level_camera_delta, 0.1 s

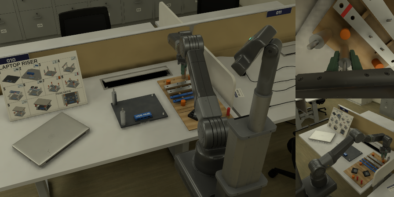R 194 1155 1775, 0 100 0, -39 0 -92, 25. Base. Camera 1213, -1 61 79, 100 2 0

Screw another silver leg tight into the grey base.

R500493500501497500492 B500500500
